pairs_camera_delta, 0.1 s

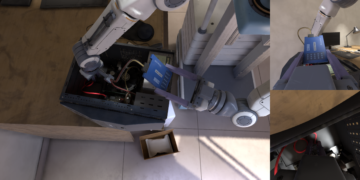R -167 -52 777, -10 22 97, 65 -72 23, 13. L 84 -32 533, -92 -40 3, 39 -88 27, 69. Camera 728, -5 -34 -94

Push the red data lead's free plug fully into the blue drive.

R: position x=+2 y=-2 z=-4 rotation rx=-0.1 ry=+0.5 rz=-0.2 grip=-13 | L: position x=+0 y=+0 z=+0 rotation rx=+0.0 ry=-0.1 rz=+0.1 grip=-10
